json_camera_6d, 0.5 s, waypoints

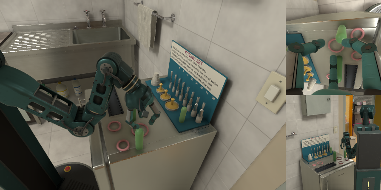R 0 95 591, 13 77 62, -95 -8 29, 43, tips 0 -30 152, 26 15 153, -26 15 153. Base. Camera 588, 2 -79 -61
{"arm": {"position": [0.000, 0.095, 0.591], "rotation": [-0.276, 0.628, -0.728, -0.953, -0.078, 0.294], "gripper": 0.043, "thumb": [0.000, -0.030, 0.152], "index": [0.026, 0.015, 0.153], "middle": [-0.026, 0.015, 0.153]}, "base": [0.000, 0.000, 0.000]}

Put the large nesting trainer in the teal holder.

{"arm": {"position": [-0.013, 0.112, 0.590], "rotation": [-0.284, 0.624, -0.728, -0.951, -0.083, 0.299], "gripper": 0.043, "thumb": [0.000, -0.030, 0.152], "index": [0.026, 0.015, 0.153], "middle": [-0.026, 0.015, 0.153]}, "base": [0.000, 0.000, 0.000]}
